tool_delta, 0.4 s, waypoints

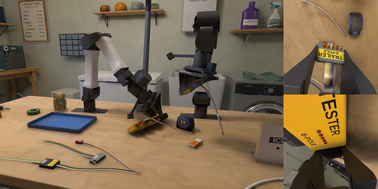R 80 305 796, 76 65 -3, -53 64 56, 36. L 164 145 670, -13 99 0, 76 10 64, 48. Camera 333, 0 24 97, 100 0 0

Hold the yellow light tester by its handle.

R496503497520500487490 L560464532495502497490
